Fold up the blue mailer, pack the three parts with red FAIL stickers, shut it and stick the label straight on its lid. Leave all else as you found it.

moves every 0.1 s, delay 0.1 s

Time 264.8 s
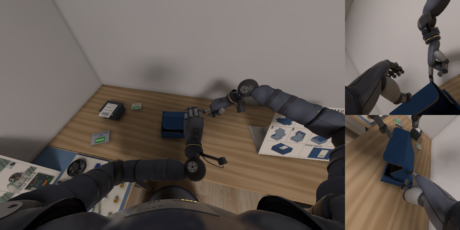C552 R562631347519598493408520533000t530583586i524641599m505540564r491538559l479538555e623570282 L526607330499560580488579441060t515491624i521416625m504416625r487415621l472414609e446624277 E499552

Ri498502497 L504489515481500499500e518491513
Ri504502497 L504490515481500500500e518488518
Ri507502497 L505490515482500500500e515480527
Ri507501498 L505491514482500500500e512475531
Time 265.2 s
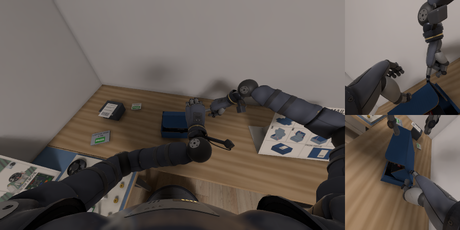C552 R563631347519598493408520533000t530583586i524645595m505540564r491538559l479538555e623570282 L528604335500579561488560421060t515491624i521416625m504416625r487415621l472414609e453618286 E499552

Ri507500500 L503495512481500500500e509475528
Ri507498503 L502501509480500500500e505477524
Ri506497504 L501507506481500500500e501479521
Ri503495506 L501511504481500500500e498482518
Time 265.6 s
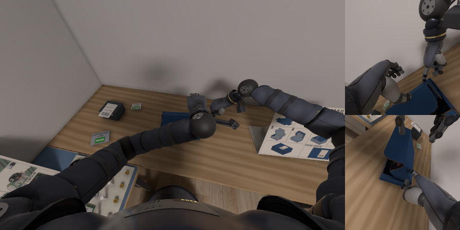C552 R563631347519598493408520534000t530583586i531644596m505540564r491538559l479538555e623570282 L529605338500594533488533406060t515491624i521416625m504416625r487415621l472414609e455608296 E499552

Ri499497504 L500514504481500499500e496483516
Ri495498502 L500514504481500499500e495483514
Ri493502498 L500514504481500500500e495483514
Ri493503496 L500515504481500500500e496483513
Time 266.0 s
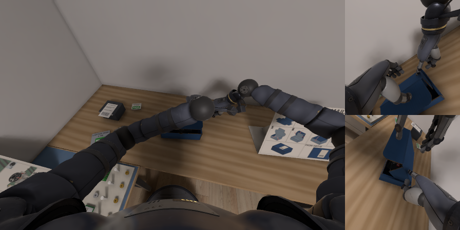C552 R562631347519598493408520533000t530583586i526642599m505540564r491538559l479538555e623570282 L529611339500600509488509401060t515491624i521416625m504416625r487415621l472414609e454600303 E499552

Ri495503496 L500517504481500500500e496487510
Ri500502497 L500518503484501499500e496490507
Ri507502497 L500518500490500499500e494493505
L500516499497500500500e492494504
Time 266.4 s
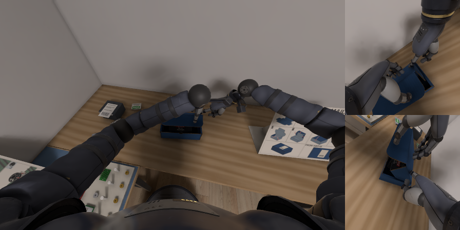C552 R563631347519598493408520533000t530583586i524645595m505540564r491538559l479538555e623570282 L529619339500599486488486402060t515491624i521416625m504416625r487415621l472414609e452596306 E499552

Ri507502497 L500516499503500500500e490496503
Ri507502497 L500513499506500500500e491500501
Ri507502497 L500507499505500500500
Ri505502497
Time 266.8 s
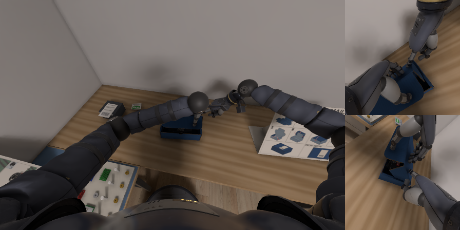C552 R563631347519598493408521533000t530583586i530647593m505540564r491538559l479538555e623570282 L529623339500600491488492401061t515492624i521416625m504416625r487415621l472414609e449595307 E499552

Ri501502497
Ri496503496 Lt501498500
Ri493502497
Ri495499502
Ri499497505 L499501501t501497500
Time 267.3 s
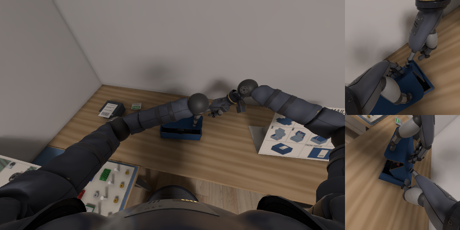C552 R563631347519598493408521533000t530583586i527649589m505540564r491538559l479538555e623570282 L529623339500600492488492401061t515492624i521416625m504416625r487415621l472414609e449595307 E499552

Ri501496506 L499502501
Ri501498503 Lt500497500
hold
hold
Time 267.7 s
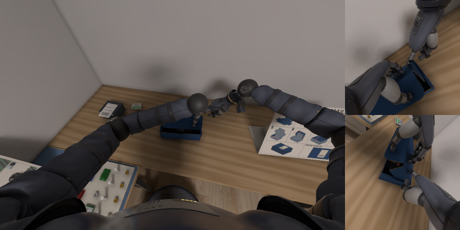C552 R563631347519598493408521533000t530583586i527646594m505540564r491538559l479538555e623570282 L529623339500600492488492401061t515492624i521416625m504416625r487415621l472414609e449595307 E499552

R500496515i500501499
R500495530500499499500 Lm499500500
R497506540499496497500 L500501501t500497500
R494520544499493496500
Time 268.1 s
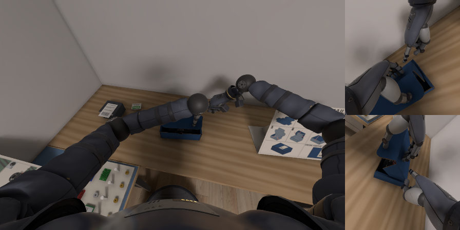C552 R562631357521597493408522531000t530583586i527646594m505540564r491538559l479538555e617572290 L529624339500600492488492401060t515491624i521416625m504415625r487415621l472414609e449595307 E499552

R493527543499492496500
R493529537499492496500
R495529519500495497500e473508518
R498528502 L500500500t499497500m501500500
